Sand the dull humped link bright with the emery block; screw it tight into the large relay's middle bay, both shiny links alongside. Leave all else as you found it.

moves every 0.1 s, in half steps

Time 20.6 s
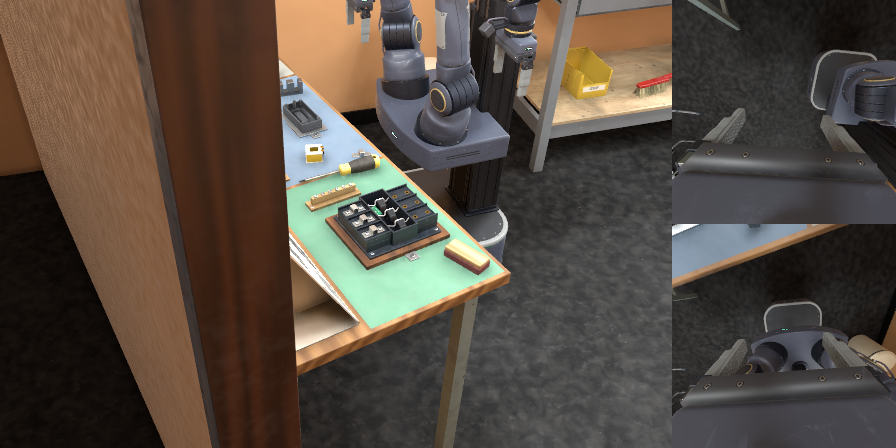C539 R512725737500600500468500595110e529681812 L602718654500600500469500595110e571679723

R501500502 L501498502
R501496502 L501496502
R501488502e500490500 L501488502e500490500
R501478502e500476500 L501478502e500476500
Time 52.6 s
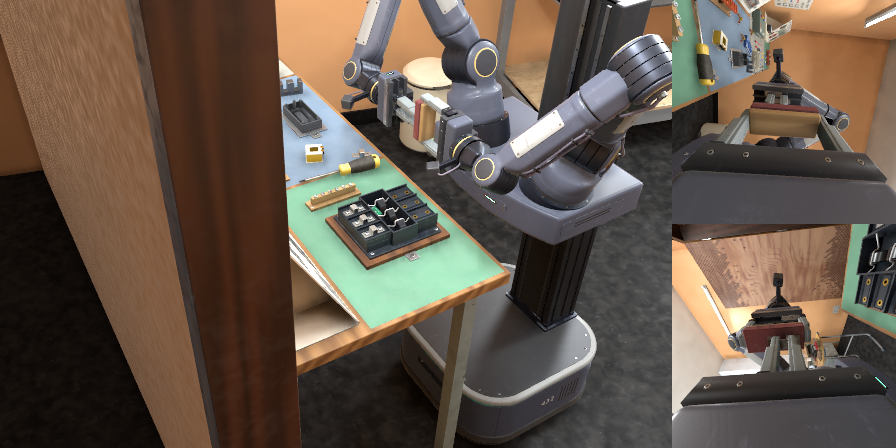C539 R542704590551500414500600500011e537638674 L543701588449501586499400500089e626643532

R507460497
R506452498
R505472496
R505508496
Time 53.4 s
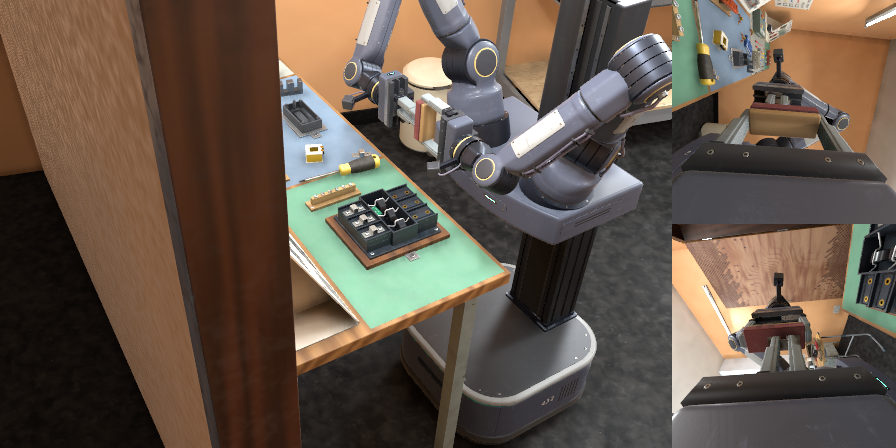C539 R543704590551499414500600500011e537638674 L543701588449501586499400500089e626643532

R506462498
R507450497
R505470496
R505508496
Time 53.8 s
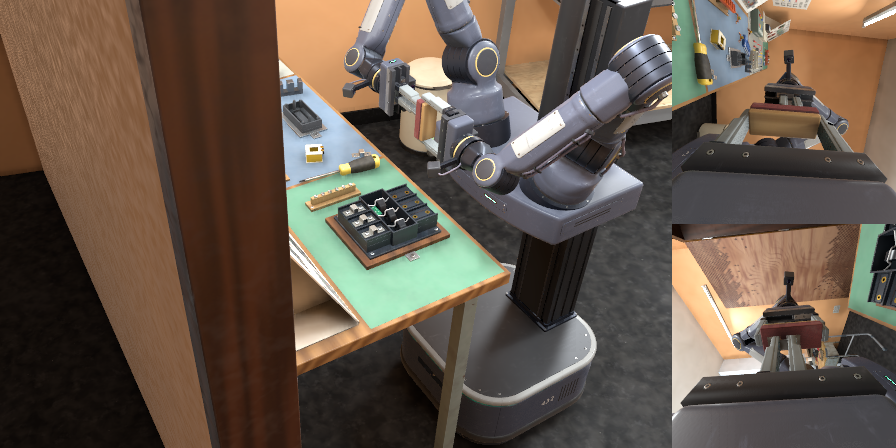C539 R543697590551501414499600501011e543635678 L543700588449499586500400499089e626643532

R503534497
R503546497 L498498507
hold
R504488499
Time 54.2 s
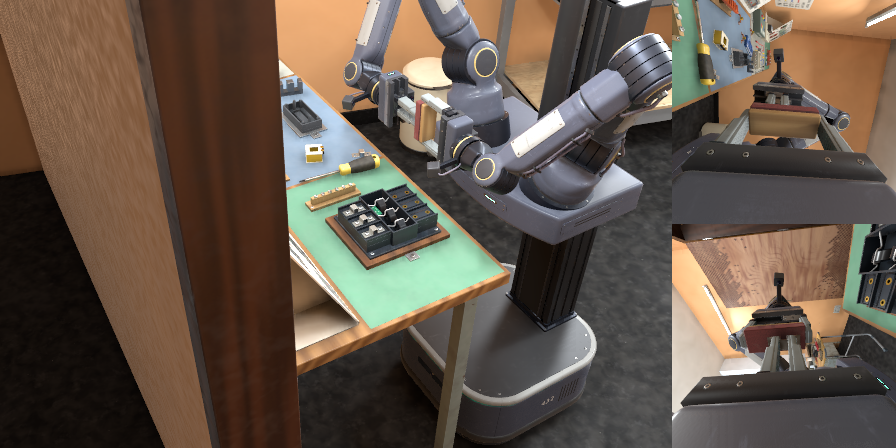C539 R543704589551499414500600499011e537638674 L543701588449501586499400501089e626643532

R506462498
R506452498
hold
R505508496
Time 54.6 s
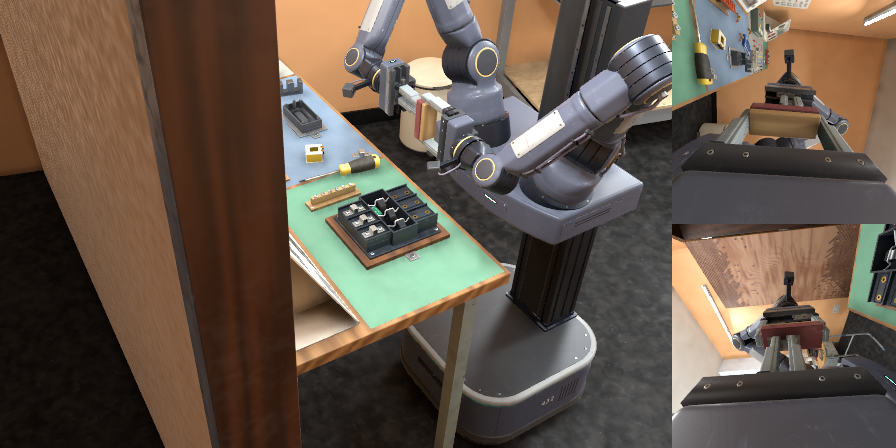C539 R543697590551501414499600501011e543635678 L543700588449499586500400499089e626643532

R503536497
R504546499
hold
R505490496
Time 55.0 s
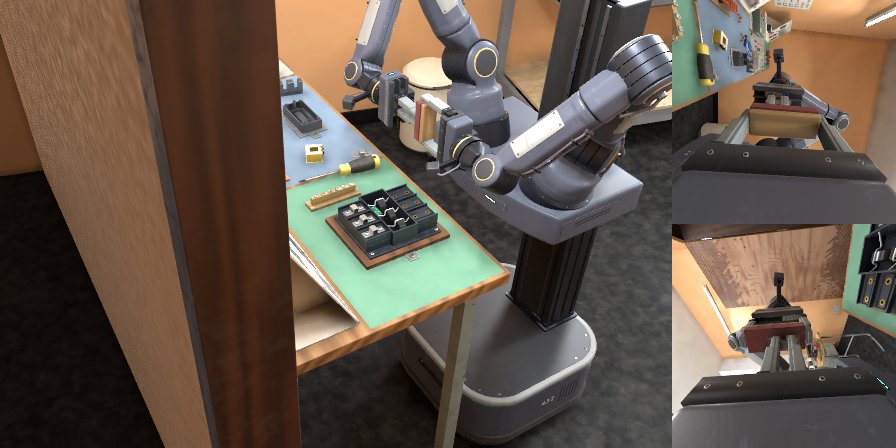C539 R543704589551500414500600500011e537638674 L543701588449501586499400500089e626643532

R505462496
R506450498500500500500
R506470498
R505508496
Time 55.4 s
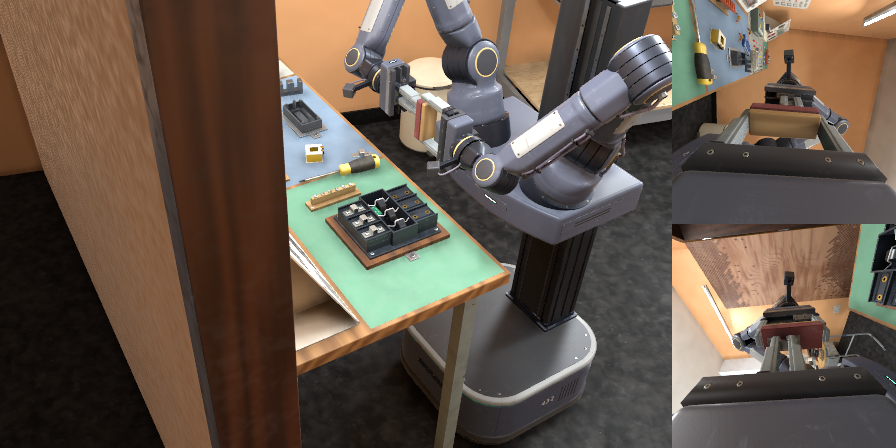C539 R543697589551501414500600501011e543635678 L543700588449499586500400499089e626643532

R502536495
R503546497
hold
R506490498
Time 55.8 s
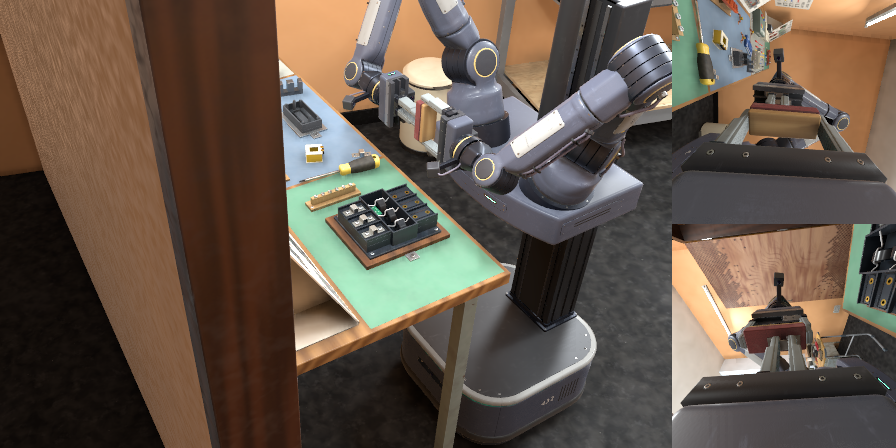C539 R543704589551499414501600500011e537638675 L543701588449501586499400500089e626643532

R506462498
R505450496
R505472496
R505510496
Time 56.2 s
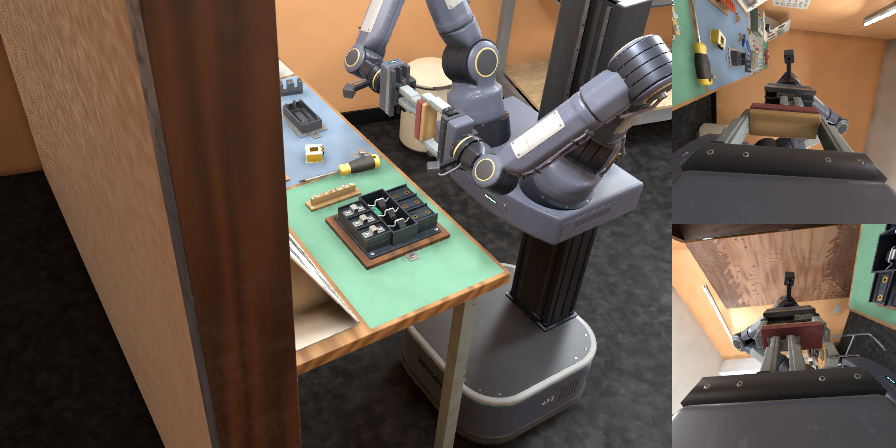C539 R543697589551501414500600501011e543636678 L543701588449499586500400499089e626643532

R503536497
R506546498
hold
R506490498
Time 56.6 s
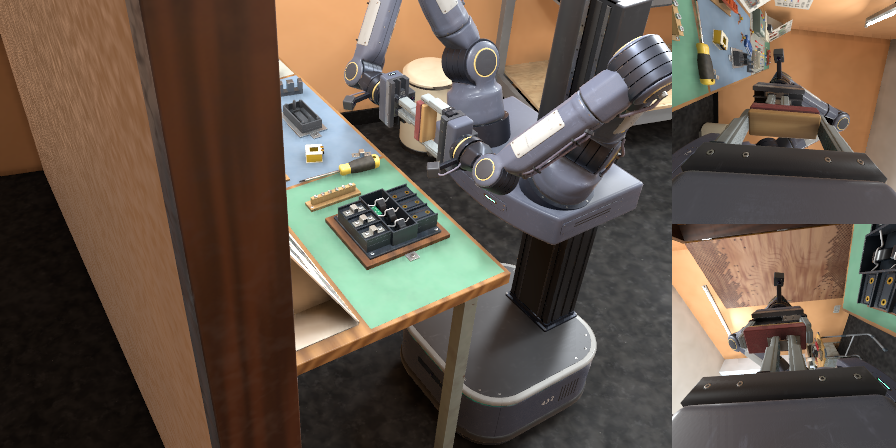C539 R543704589551499414501600500011e537638675 L543701588449501586499400500089e626643532

R505462496
R505450496
hold
R505508496
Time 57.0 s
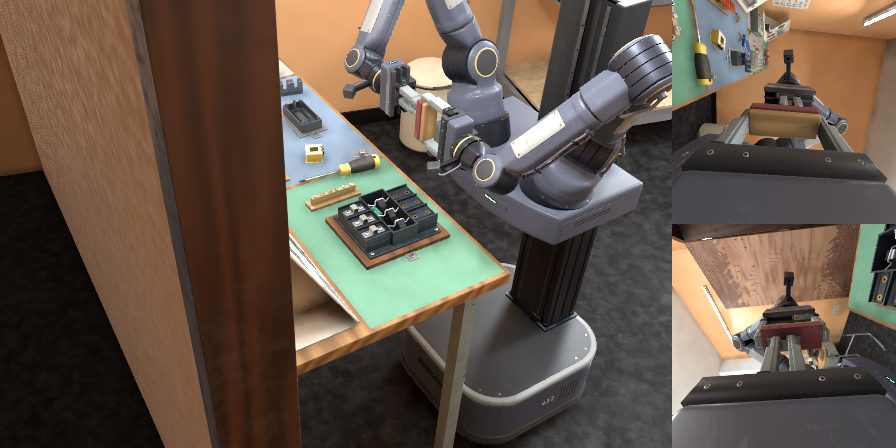C539 R543697589551501414500600501011e543636678 L543700588449499586500400499089e626643532

R505534496
R504546499
R506526498
R506488498
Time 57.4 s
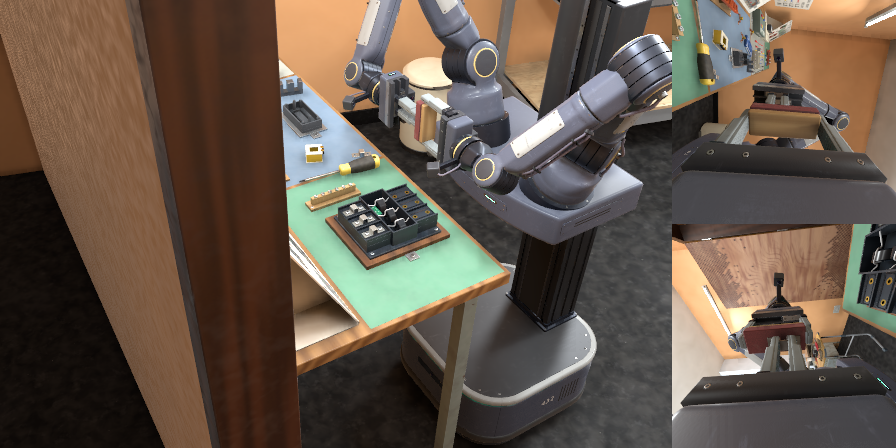C539 R543704589551499414501600500011e537639675 L543701588449501586499400500089e626643532

R506472498
hold
R505492496
hold
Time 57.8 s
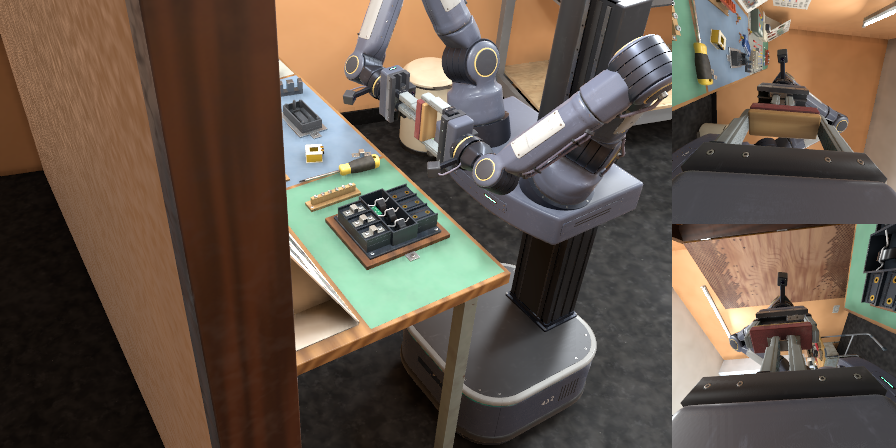C539 R543701589551501414500600501011e540637677 L543701588449500586500400500089e626643532

hold
R505484496
R505464496498500501500
hold
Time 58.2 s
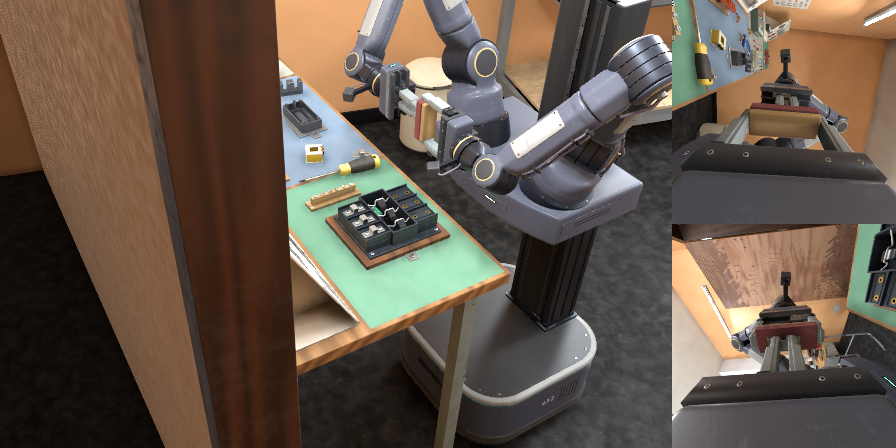C539 R543698589550501414500600501011e542636678 L543701588449499586500400499089e626643532

R506506498
R505534496
R505546496
R506526498
